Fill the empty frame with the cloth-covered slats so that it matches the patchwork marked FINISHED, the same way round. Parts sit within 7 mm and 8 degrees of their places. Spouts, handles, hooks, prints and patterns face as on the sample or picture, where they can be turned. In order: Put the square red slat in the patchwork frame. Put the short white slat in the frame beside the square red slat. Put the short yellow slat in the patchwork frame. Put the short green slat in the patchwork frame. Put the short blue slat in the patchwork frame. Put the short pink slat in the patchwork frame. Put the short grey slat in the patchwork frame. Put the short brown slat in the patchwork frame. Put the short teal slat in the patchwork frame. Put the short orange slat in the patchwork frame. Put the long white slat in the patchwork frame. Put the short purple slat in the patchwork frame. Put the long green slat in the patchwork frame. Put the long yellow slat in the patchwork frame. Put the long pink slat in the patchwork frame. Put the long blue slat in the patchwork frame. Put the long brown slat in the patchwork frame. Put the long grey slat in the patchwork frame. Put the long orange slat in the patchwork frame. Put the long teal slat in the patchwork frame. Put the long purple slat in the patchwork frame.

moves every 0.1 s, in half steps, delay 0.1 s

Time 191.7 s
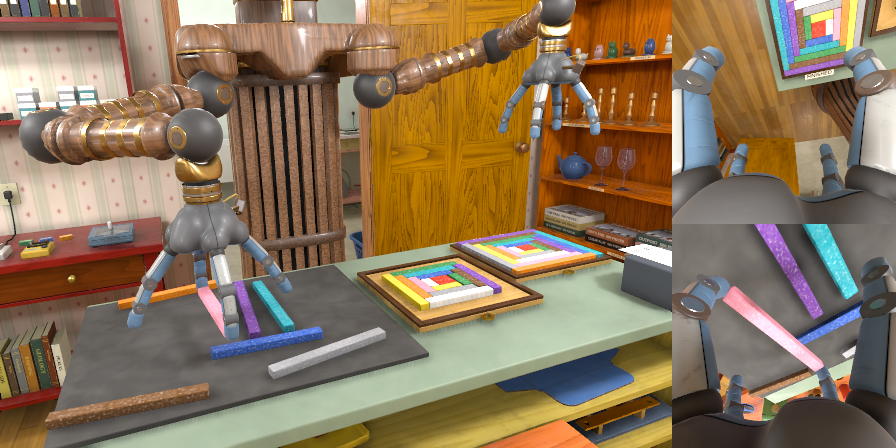C515 R445581435499600500550500413181t500397679i627500672m500598679r374500671e357512490 L631526559500600500441500420195t500610679i610500679m500390679r390500679e628469663

R605498523502464499500e581498462
R602500523500464500500e585498465
R604498522499464498500e585500469
R604498522499464498500e588498472
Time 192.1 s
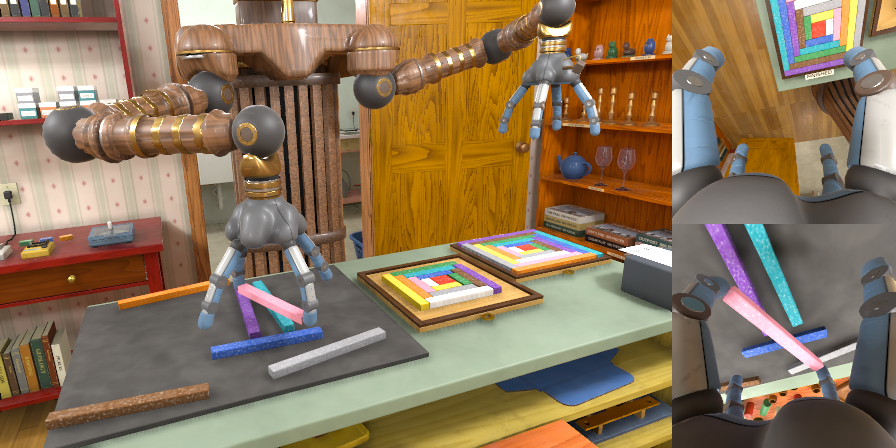C515 R469581440499600500572501430181t500397679i627500672m500598679r374500671e374511482 L631526559500600500441500420195t500610679i610500679m500390679r390500679e628469663

R603498524499464498500e590498476
R603498524499464498500e590498480
R604498522499464498500e595500484
R604498522499464498500e600500488
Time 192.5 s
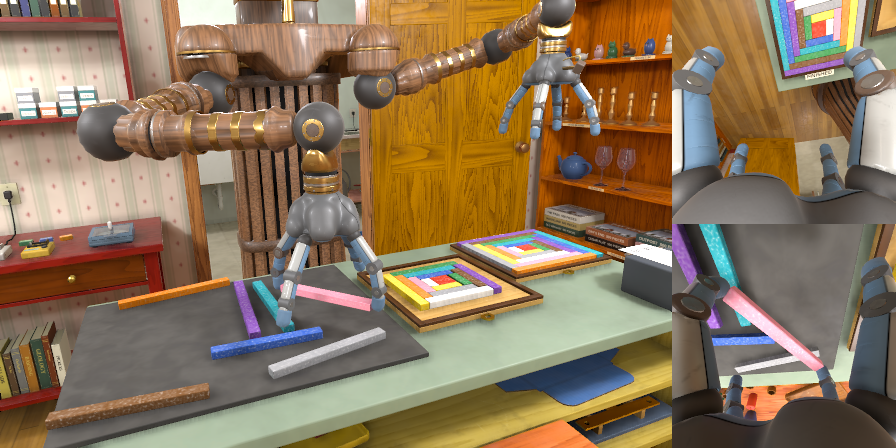C515 R492581445499600500588501453181t500397679i627500672m500598679r374500671e393510476 L631526559500600500441500420195t500610679i610500679m500390679r390500679e628469663

R602498523499464498500e601498492
R602498523499464498500e601494497
R604500522499464498500e603498503
R602502523499466498500e607500508
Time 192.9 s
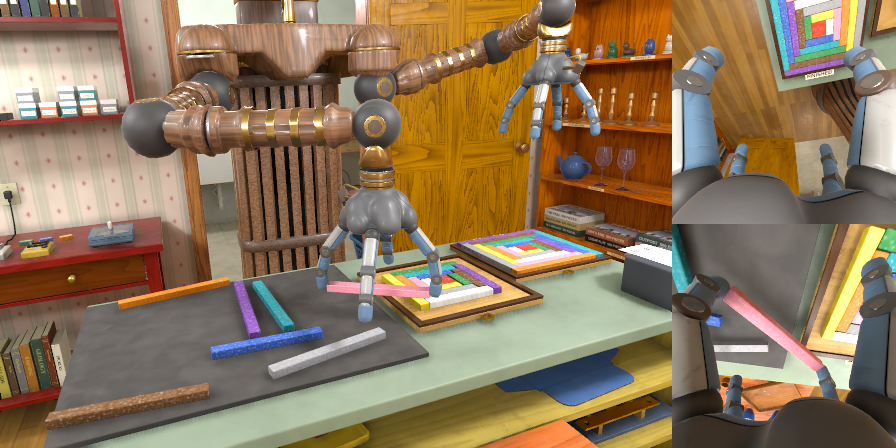C515 R516581449499600500598501479181t500397679i627500672m500598679r374500671e414509475 L631526559500600500441500420195t500610679i610500679m500390679r390500679e628469663

R599504522499466498500e603496513
R590506519499464498500
R579506517499464498500
R568510515499466498500
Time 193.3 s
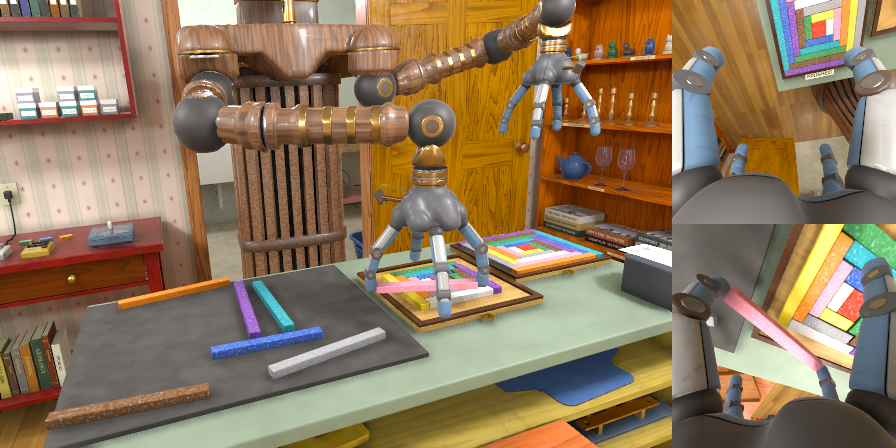C515 R538583454499600501600501506181t500397679i627500672m500598679r374500671e436509477 L631526559500600500441500420195t500610679i610500679m500390679r390500679e628469663

R557510512498470497500
R544510511498476497500e547500516
R530508509499482498500
R521504505499488498500
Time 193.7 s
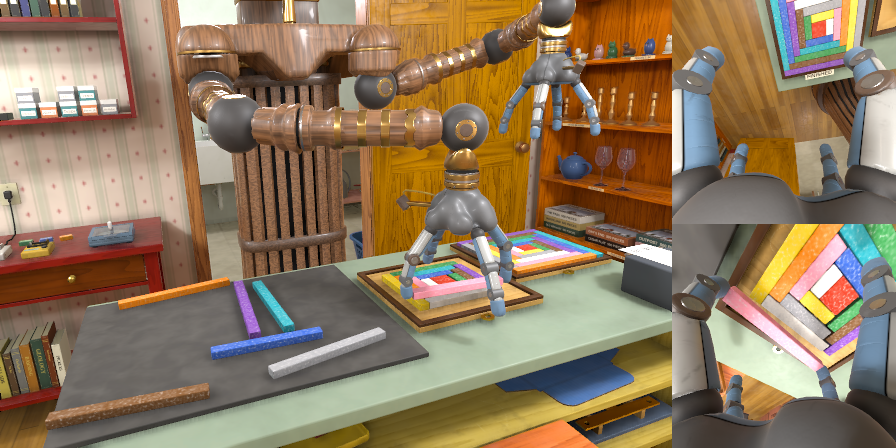C515 R552585457500600500596500529181t500397679i627500672m500598679r374500671e450509481 L631526559500600500441500420195t500610679i610500679m500390679r390500679e628469663

R512502504499492498500
R504500502
hold
hold
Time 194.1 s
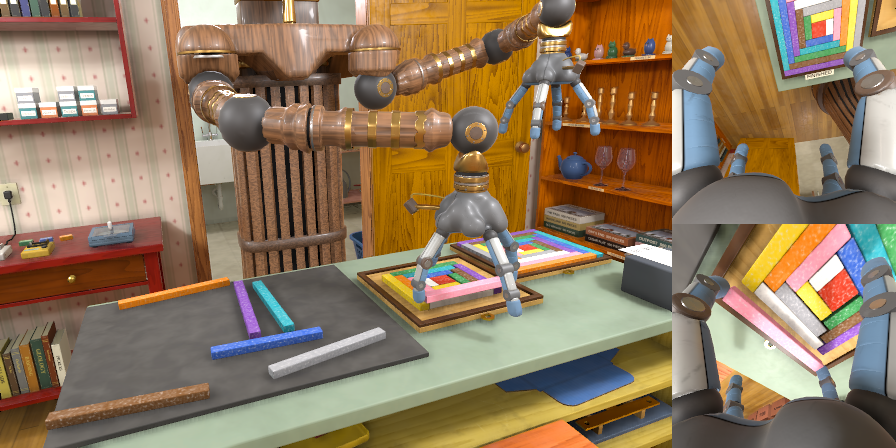C515 R555587457500600500593500536181t500397679i627500672m500598679r374500671e453510483 L631526559500600500441500420195t500610679i610500679m500390679r390500679e628469663

hold
R499508503
R501516504
R499520503
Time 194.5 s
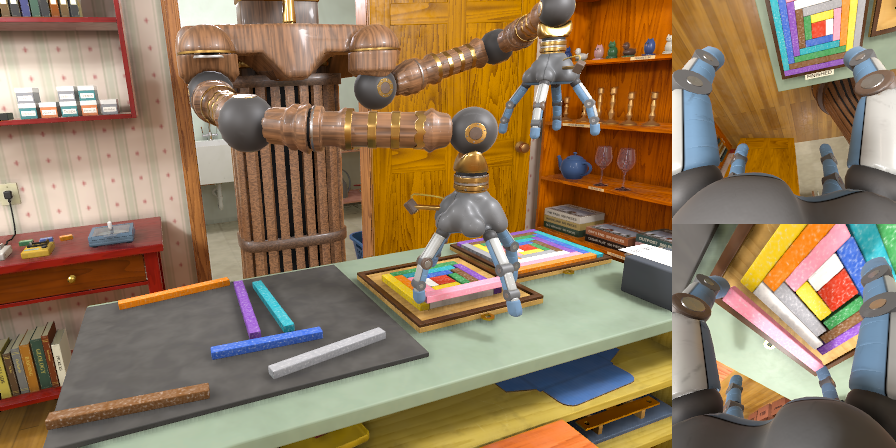C515 R555587457500600500593500535181t500397679i627500672m500598679r374500671e453510483 L631526559500600500441500420195t500610679i610500679m500390679r390500679e628469663

R497518502
R496514505
R496508505
R496504505
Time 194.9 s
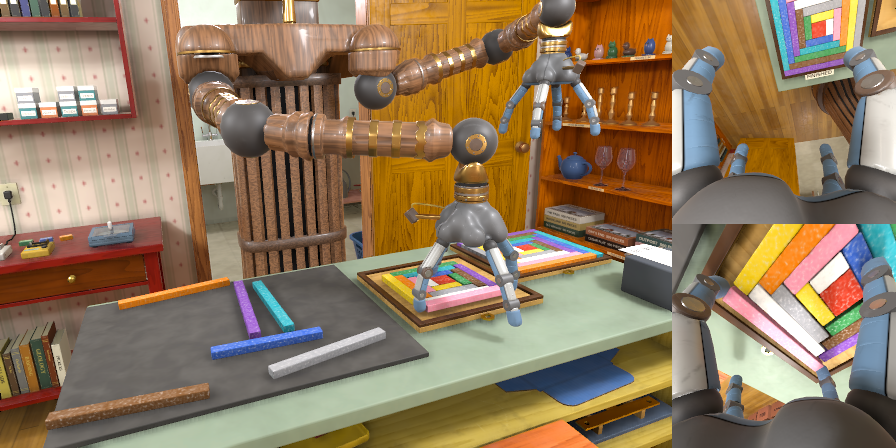C515 R556592458500600500594500535181t500397679i627500672m500598679r374500671e454513483 L631526559500600500441500420195t500610679i610500679m500390679r390500679e628469663

hold
hold
hold
R497502502t500502501m500497501
Rt500501500m500500501
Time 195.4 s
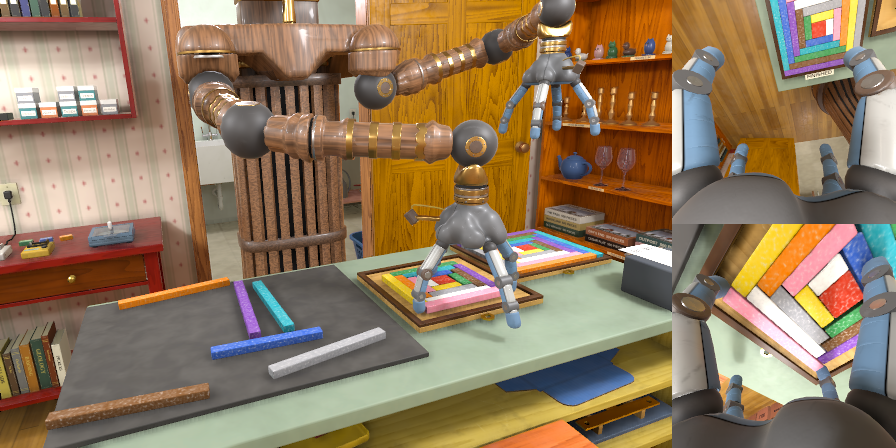C515 R555592458500600501593500536181t500397679i627500672m500598679r374500671e454513483 L631526559500600500441500420195t500610679i610500679m500390679r390500679e628469663

R497502502t500499500m500501500
Rt500498500m500501500
R497496502497500499500m500502500
R497490502m500503500
